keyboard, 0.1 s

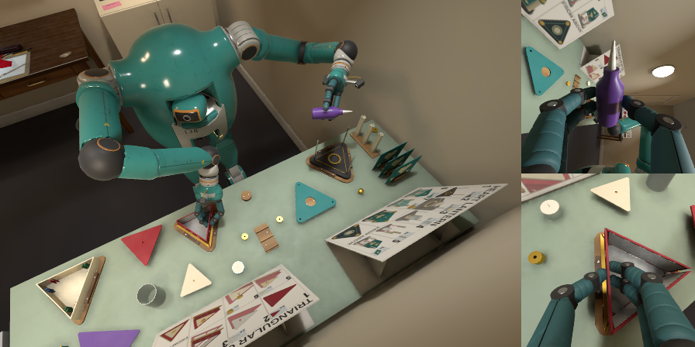R -215 843 339, -10 81 -57, -100 -9 5, 0, tips 0 -9 145, 12 7 146, -12 6 147. L 177 585 587, -35 24 -91, -25 -96 -15, 31, tips 0 26 145, 12 -22 147, -12 -23 147. Base. Camera 886, -4 85 53, 100 5 0

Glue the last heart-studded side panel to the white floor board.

R> f1 L> x15
